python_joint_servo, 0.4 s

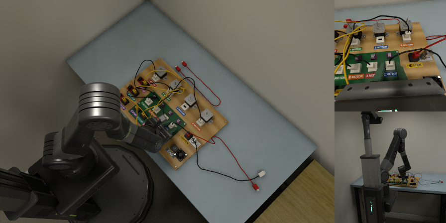R joints 38 41 117 119 27 -152, 448 -151 46, 66 -1 -75, -1 -100 1, 30. Torso joints 432. Base. Camera 230 -498 1237, 20 32 -93, 74 -67 -7
arm.servo_j([0.663, 0.721, 2.044, 2.077, 0.470, -2.653])
arm.gripper.move(0.030)
torso.move(0.432)
base.move(0.000, 0.000, 0.000)

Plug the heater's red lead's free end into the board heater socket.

arm.servo_j([0.669, 0.692, 2.054, 2.059, 0.473, -2.650])
